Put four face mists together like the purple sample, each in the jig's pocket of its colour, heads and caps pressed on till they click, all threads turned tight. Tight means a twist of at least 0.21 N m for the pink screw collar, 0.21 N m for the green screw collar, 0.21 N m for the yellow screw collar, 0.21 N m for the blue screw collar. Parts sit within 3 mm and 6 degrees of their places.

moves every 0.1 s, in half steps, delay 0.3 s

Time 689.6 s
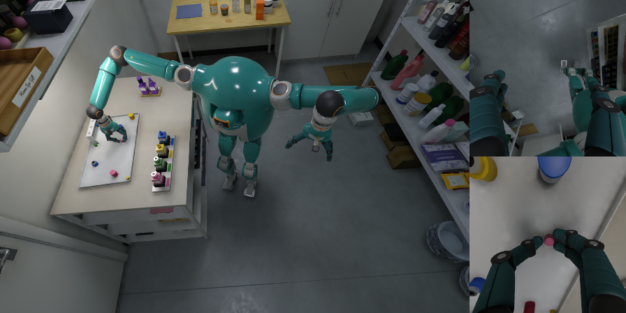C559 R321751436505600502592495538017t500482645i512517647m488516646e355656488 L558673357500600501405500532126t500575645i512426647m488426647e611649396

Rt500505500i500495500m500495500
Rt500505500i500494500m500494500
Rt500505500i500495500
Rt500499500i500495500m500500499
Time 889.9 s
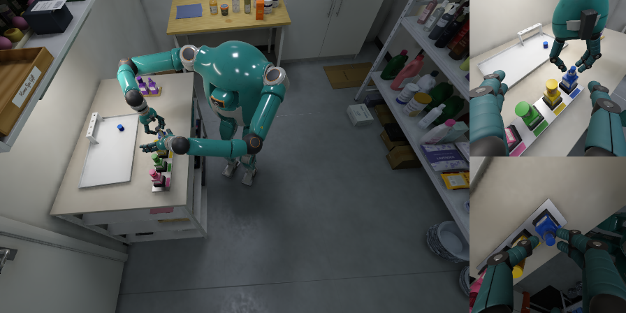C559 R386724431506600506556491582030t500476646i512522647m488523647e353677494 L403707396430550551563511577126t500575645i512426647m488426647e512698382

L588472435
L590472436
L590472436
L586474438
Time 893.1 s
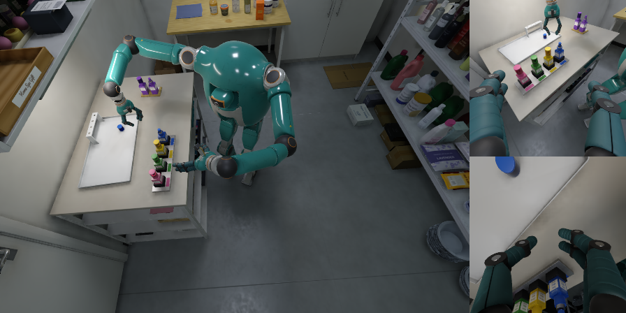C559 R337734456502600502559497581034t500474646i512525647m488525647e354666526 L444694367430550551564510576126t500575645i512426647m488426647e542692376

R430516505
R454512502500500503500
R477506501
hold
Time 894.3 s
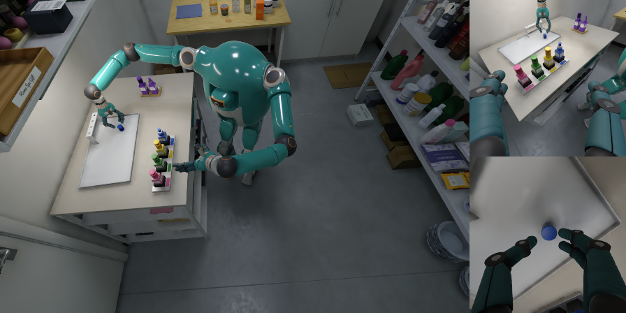C559 R314742459500600500559501580034t500474646i512525647m488525647e353673521 L444694367430550551564510576126t500575645i512426647m488426647e542692376

Re500498497
hold
R499498502
hold
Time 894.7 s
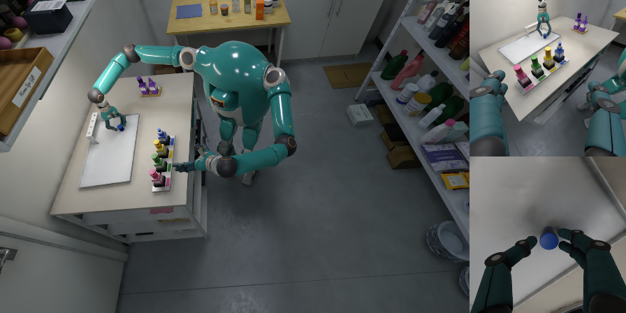C559 R314748458500600500559500580034t500474646i512525647m488525647e352674521 L444694367430550552564510576126t500575645i512426647m488426647e542692376

hold
Rt500506500i500494500m500494500
hold
Rt500506500i500494500m500494500
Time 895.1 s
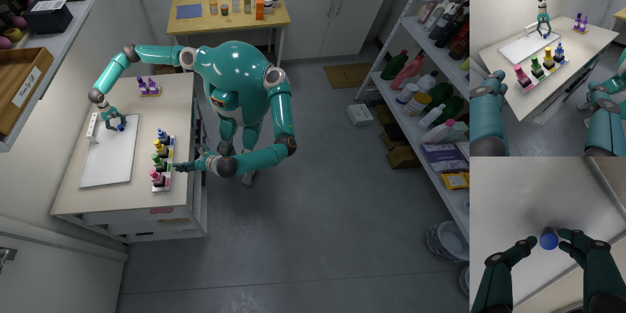C559 R314748459500600500559501580034t500474646i512525647m488525647e353674521 L444694367430550552564510576126t500575645i512426647m488426647e542692376

Rt500506500i500494500m500494500
Rt500505498i500496499m500497499
Rt500513495i500491497m500491497
Rt500520491i500485494m500485494
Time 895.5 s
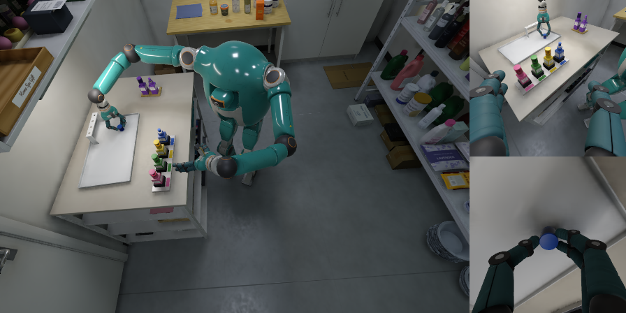C559 R314747459500600500559501580023t500480647i512519647m488520647e353674521 L444694367430550551564510576126t500575645i512426647m488426647e542692376

Rt500522490i500483493m500483493
Ri500482493m500482493
hold
hold
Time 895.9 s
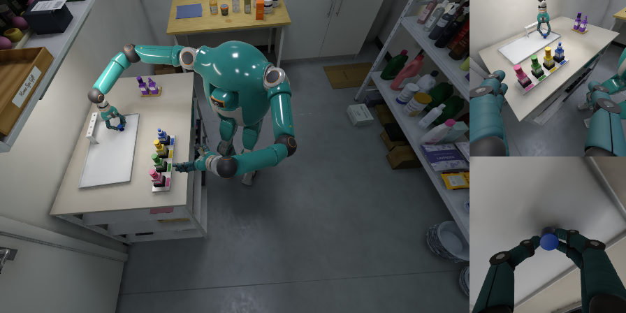C559 R314747459500600500559501580020t500482645i512518647m488519646e353674521 L444694367430550551564510576126t500575645i512426647m488426647e542692376

R513482495500498500500
R528466488500496500500
R554454479500488500500
R579452468500480500500
R597450461501474498500
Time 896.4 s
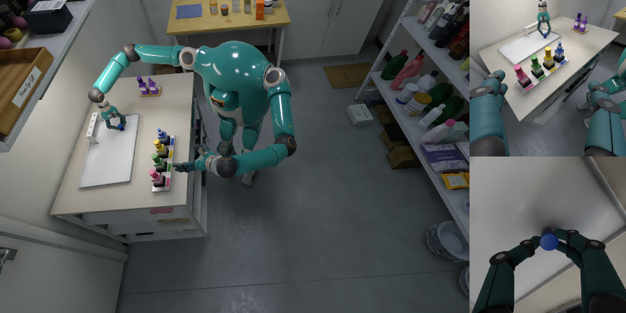C559 R317744457500600500558501581020t500482645i512518647m488519646e353672522 L444694367430550551564510576126t500575645i512426647m488426647e542692376

R606448458500470497500
R612448457500466497500
R613448455500464500500
R613450455500462500500
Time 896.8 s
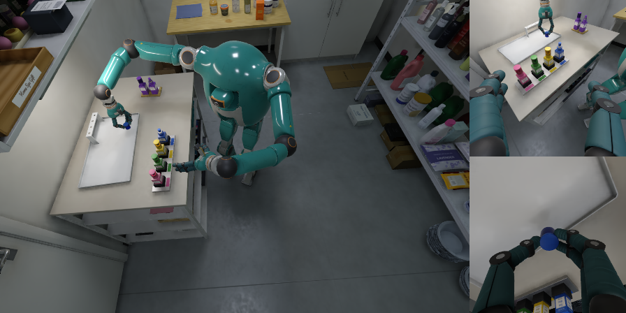C559 R340732449500600499539501592020t500482645i512518647m488519646e353668522 L444694367430550552564510576126t500575645i512426647m488426647e542692376

R613448455500462497500e494506449
R610448455500466497500e496506433
R606452458501470498500e498508427
R595460462501476498500
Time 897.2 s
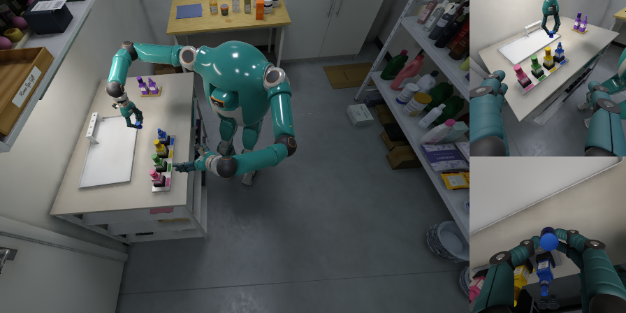C559 R364720439500600499512501599020t500482645i512518647m488519646e352669514 L444694367430550552564510576126t500575645i512426647m488426647e542692376

R578470470500482500500
R557492479501488498500
R534506487
R513508495
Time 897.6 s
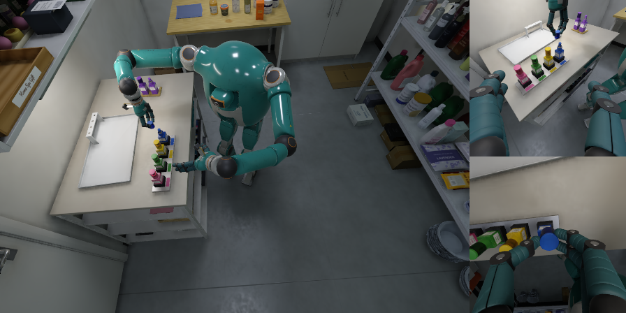C559 R382713432499600499496501600020t500482645i512518647m488519646e353670499 L444694367430550552564510576126t500575645i512426647m488426647e542692376

R504504498498500499500
R500502500
hold
hold
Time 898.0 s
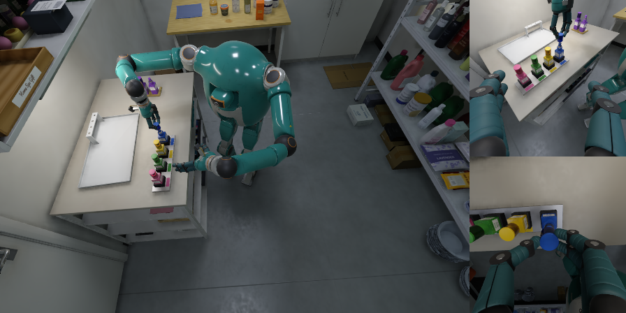C559 R387714430500600500494500600020t500482645i512518647m488519646e353672495 L444694367430550552564510576126t500575645i512426647m488426647e542692376

hold
R498510503
R498522506
R499528504
R499528502
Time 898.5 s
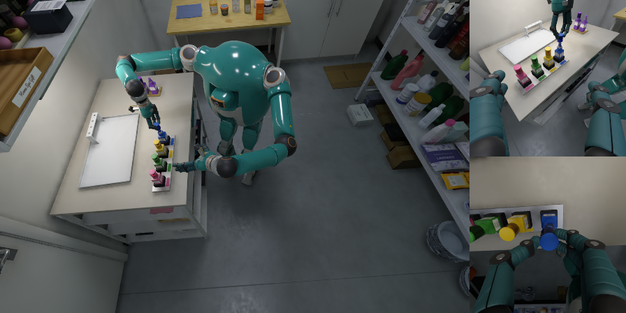C559 R387714430500600499494501600020t500482645i512518647m488519646e353672496 L444694367430550551564510576126t500575645i512426647m488426647e542692376

R500526500
R500522500
R500512500
R500506500
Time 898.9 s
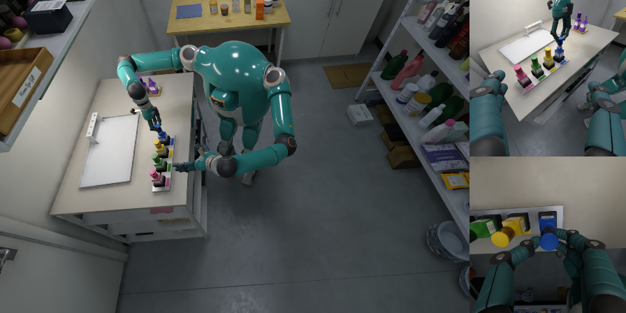C559 R386720431500600499494501600020t500482645i512518647m488519646e353675497 L444694367430550551564510576126t500575645i512426647m488426647e542692376

hold
hold
R500500500
R500496500
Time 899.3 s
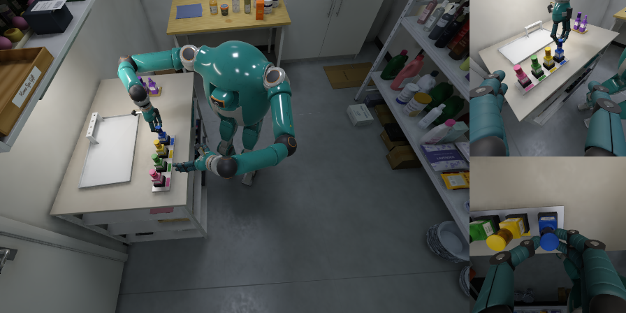C559 R386722431500600499494501600019t500482645i512518647m488519646e353675497 L444694367430550551564510576126t500575645i512426647m488426647e542692376

R500494500
R501492498
hold
R503498500
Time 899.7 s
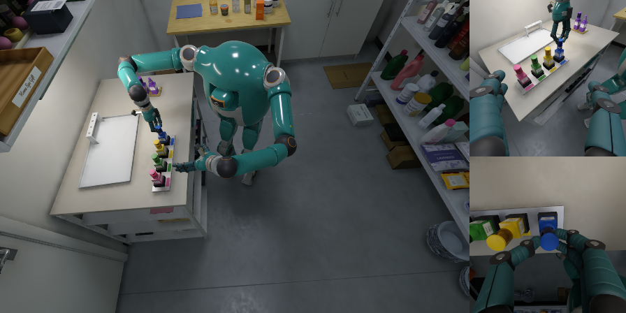C559 R386721431500600499494501600019t500482645i512518647m488519646e353675497 L444694367430550552564510576126t500575645i512426647m488426647e542692376

R503502500
R500506500
R500508500
R500508500
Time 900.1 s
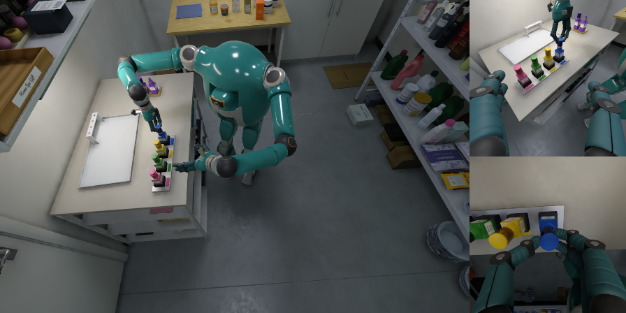C559 R387720431500600499494501600019t500482645i512518647m488519646e353675496 L444694367430550551564510576126t500575645i512426647m488426647e542692376

R500506500
R500504500
R500502500
hold
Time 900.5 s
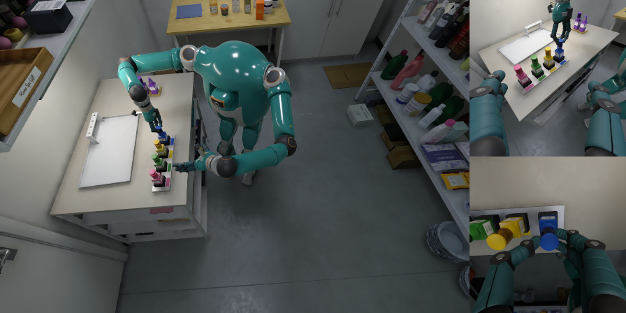C559 R387722431500600499494501600019t500482645i512518647m488519646e353675497 L444694367430550551564510576126t500575645i512426647m488426647e542692376

hold
R500504500t500526488i500477490m500478491
R500508500t500527487i500476489m500477490
R500510500m500476490
R500514500
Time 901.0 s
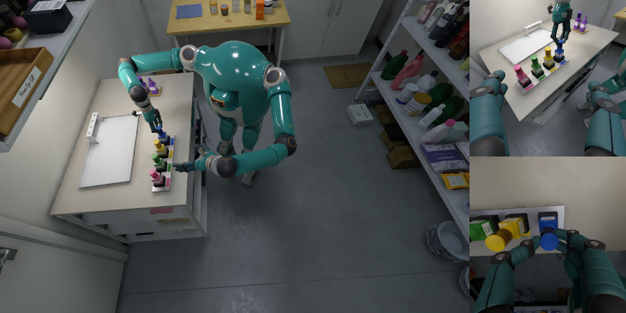C559 R387723431500600499494501600019t500482645i512518647m488519646e353676497 L444694367430550551564510576126t500575645i512426647m488426647e542692376

R499516502
R499518502
R499522502
R499524502t500529485i500478491m500478491
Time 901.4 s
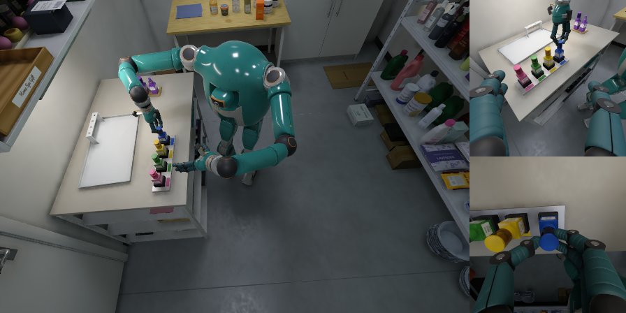C559 R387723431500600499494501600019t500482645i512517646m488518646e353676497 L444694367430550551564510576126t500575645i512426647m488426647e542692376

R499524502
hold
hold
R499510502t500515494i500488496m500488496
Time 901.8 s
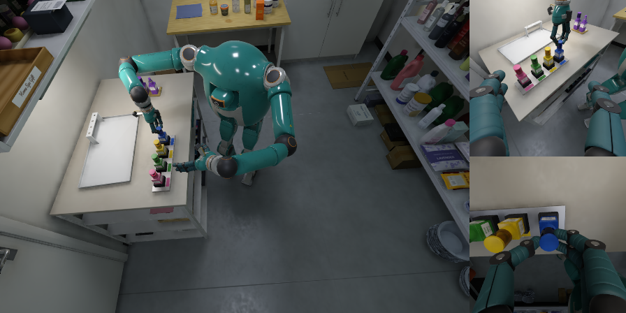C559 R387724431500600499494501600019t500482645i512517646m488518646e353676497 L444694367430550552564510576126t500575645i512426647m488426647e542692376

R499500502t500499500i500499500m500499500
R499498502t500499500i500501500m500501500
Rt500498500i500502500m500502500
Rt500498500i500504500m500504500
Rt500496500i500505500m500505500
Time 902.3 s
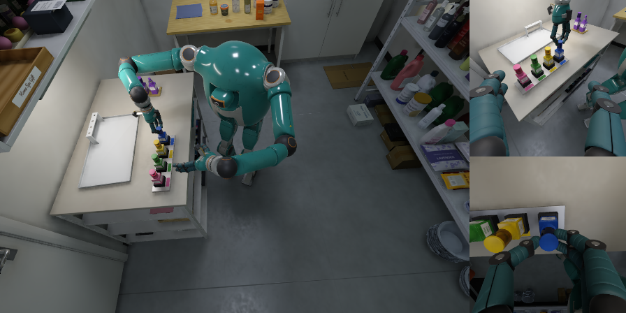C559 R387723431500600500494500600022t500480645i512518646m488519646e353676496 L444695367430550552564510576126t500575645i512426647m488426647e542692376

Rt500495500
Rt500497500
R501498498t500496500i500505501m500504501
R504480498t500488500i500513501m500512501
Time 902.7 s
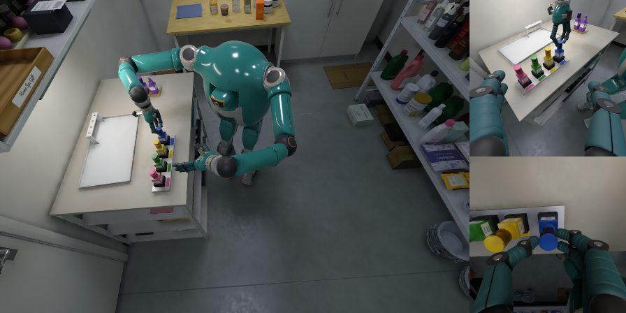C559 R387723431500600499494501600031t500475645i512523646m488524646e353676497 L444694367430550551564510576126t500575645i512426647m488426647e542692376

R512458496t500487500i500513500m500513500
R534440490
R559434483t500496500e512470445 L500502500
R585440474i500502500e522456425
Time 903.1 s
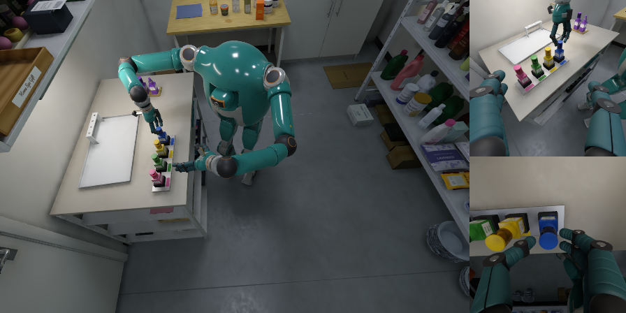C559 R388718431500600499494501600052t500465646i512533647m488533647e353674495 L444694367430550551564510576126t500575645i512426647m488426647e542692376

R601448469e531448414
R597456471e536452418
R586462475e538464426
R564474482501500498500e532478444
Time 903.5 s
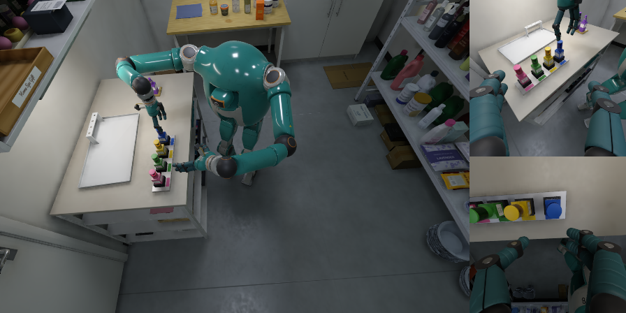C559 R405705425500600499494501600060t500461646i512538646m488538646e357666480 L444694367430550552564510576126t500575645i512426647m488426647e542692376

R544480487e524476466
R522490493500500500500
hold
hold
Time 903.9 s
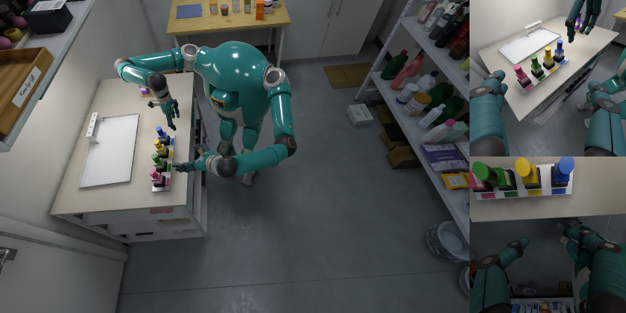C559 R419699421500600499494501600060t500461646i512538646m488538646e364659468 L444694367430550551564510576126t500575645i512426647m488426647e542692376

hold
hold
hold
hold
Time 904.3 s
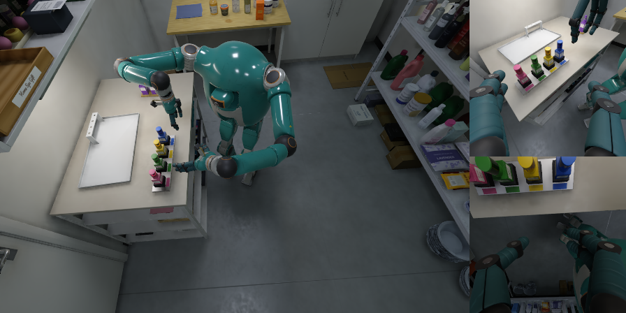C559 R420698421500600499494501600060t500461646i512538646m488538646e365658467 L444694367430550551564510576126t500575645i512426647m488426647e542692376

hold
hold
hold
hold
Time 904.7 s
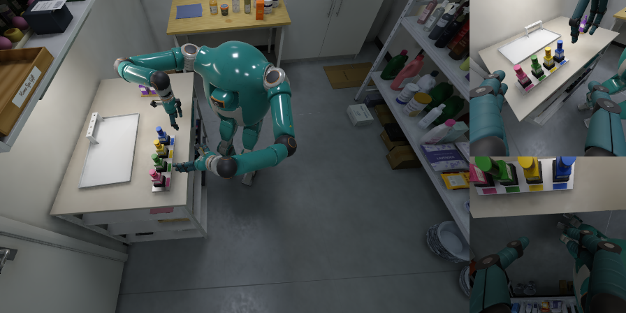C559 R420698421500600499494501600060t500461646i512538646m488538646e365658467 L444694367430550551564510576126t500575645i512426647m488426647e542692376

hold
hold
hold
hold
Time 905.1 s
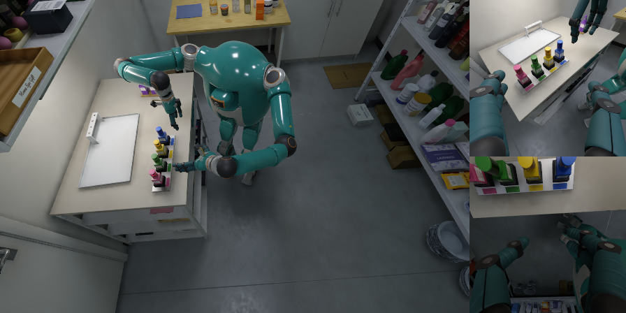C559 R420698421500600499494501600060t500461646i512538646m488538646e365658467 L444694367430550551564510576126t500575645i512426647m488426647e542692376

done
